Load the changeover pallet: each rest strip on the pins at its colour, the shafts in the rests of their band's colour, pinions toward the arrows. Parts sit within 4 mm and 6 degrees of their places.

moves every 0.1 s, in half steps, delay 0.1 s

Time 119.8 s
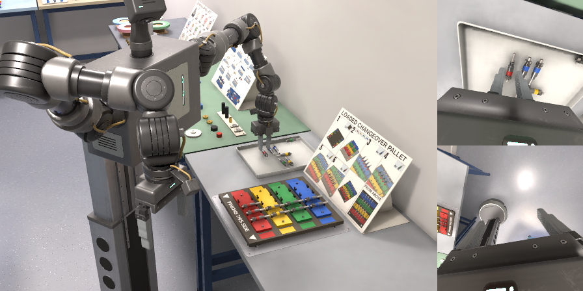C530 R471665455500600500448500415110e410585471 L547770721499600500594500533024e525645740

hold
L502518500
L502534498
L502534498e534514481
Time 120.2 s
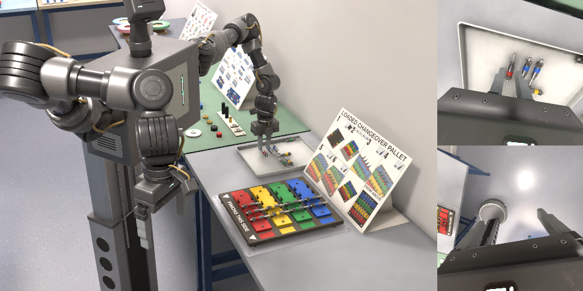C530 R470665456500600500448500415110e410585471 L547771721500600500594500533024e526645740

L500520500e521506489
Le509500495
hold
hold
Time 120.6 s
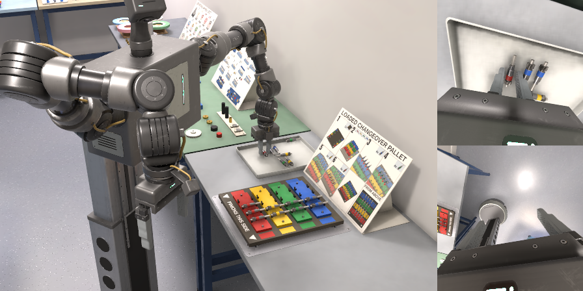C530 R471665455500600500448500415110e410584471 L547776721500600500594500533024e530648737

L500500500500500498483
L500500500
hold
hold
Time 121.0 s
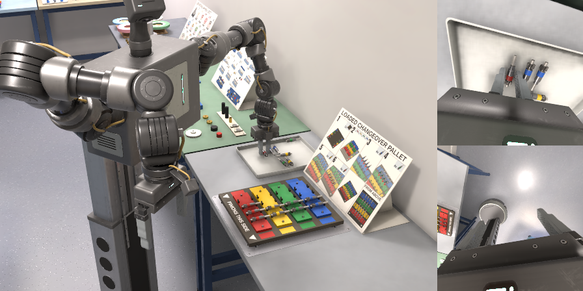C530 R470665456500600500448500415110e410584471 L547776721501600500594499533014e530647737

hold
hold
L499470494500502500500
L500442482500508500500
L498432438500528500500
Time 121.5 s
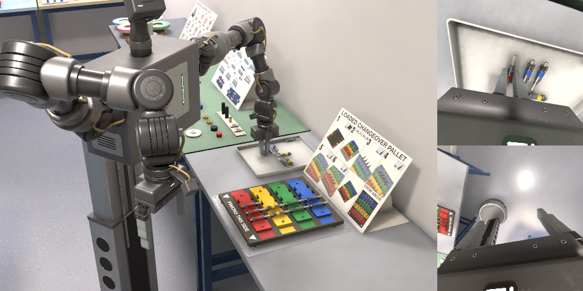C530 R470665456500600500448500415110e410584471 L547774721500600500595500532013e529647738

L492440390498548502500
L487452356500562502500
L485462351500566502500
L478470350500566500500
